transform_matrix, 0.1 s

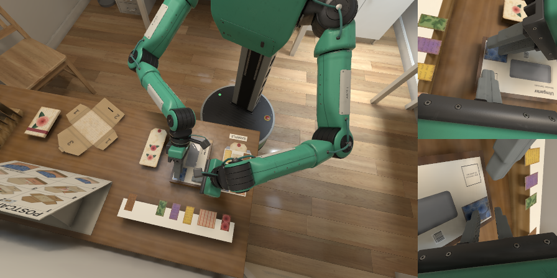R 699 42 59, 60 23 -77, 72 26 64, 25. L 691 115 81, 20 -60 -78, -94 -33 1, 0. Base. Camera 803 240 781, -35 -22 -91, -52 85 0
right matrix: -0.347 0.724 0.597 0.699 0.938 0.258 0.231 0.042 0.013 0.640 -0.768 0.059; gripper: 0.025
left matrix: 0.267 -0.942 0.202 0.691 -0.731 -0.334 -0.595 0.115 0.629 0.011 -0.778 0.081; gripper: 0.000
base: 0.000 0.000 0.000

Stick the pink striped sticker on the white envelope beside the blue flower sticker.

right matrix: -0.347 0.723 0.597 0.700 0.938 0.258 0.232 0.042 0.014 0.641 -0.768 0.060
left matrix: 0.266 -0.943 0.201 0.690 -0.731 -0.334 -0.595 0.115 0.628 0.011 -0.778 0.082
base: 0.000 0.000 0.001
